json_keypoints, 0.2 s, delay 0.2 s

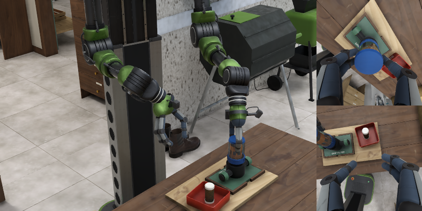R 506 -118 1006, 44 12 -89, 25 -97 0, 58, tips 0 -38 146, 12 36 147, -12 37 147. L 567 88 952, 0 0 -100, 88 -47 0, 48, tips 0 33 145, 12 -33 146, -12 -32 146. Base. Camera 1780 -792 1844, -81 39 -44, 45 89 -4
{"right": {"points": [453.6, -132.3, 1113.3, 496.5, -80.9, 1006.4, 515.8, -156.0, 1006.2], "thumb": [0.0, -38.0, 145.7], "index": [11.5, 36.4, 146.8], "middle": [-11.5, 36.8, 146.6]}, "left": {"points": [566.3, 88.1, 1072.1, 596.5, 72.2, 952.2, 536.7, 104.0, 952.0], "thumb": [0.0, 32.8, 144.6], "index": [11.5, -32.5, 146.0], "middle": [-11.5, -31.6, 146.3]}, "base": [0.0, 0.0, 0.000]}

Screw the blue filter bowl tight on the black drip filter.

{"right": {"points": [453.7, -132.4, 1113.2, 496.5, -80.6, 1006.3, 516.0, -156.4, 1006.0], "thumb": [0.0, -38.3, 145.8], "index": [11.5, 37.4, 146.8], "middle": [-11.5, 37.1, 146.7]}, "left": {"points": [565.7, 87.8, 1067.3, 589.3, 75.3, 947.3, 542.4, 100.3, 947.3], "thumb": [0.0, 0.4, 132.6], "index": [11.5, -4.0, 136.4], "middle": [-11.5, -3.8, 137.5]}, "base": [-0.2, 0.1, 0.000]}
